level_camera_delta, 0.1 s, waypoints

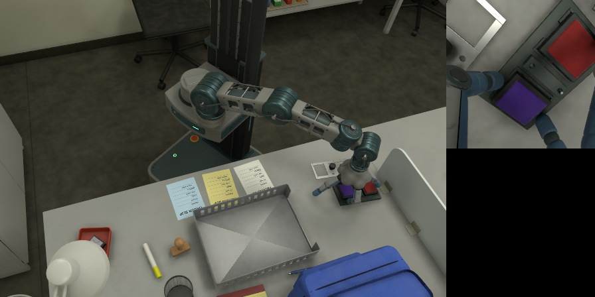R 482 1210 713, 5 100 1, 15 0 -99, 63, tips 0 -41 157, 113 0 146, 0 41 157, -114 0 146. Base. Camera 1240, 3 81 59, 100 -3 0

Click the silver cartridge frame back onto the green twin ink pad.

R500485500500500500501t500500500i501500500m500501500r500500500 B500500500
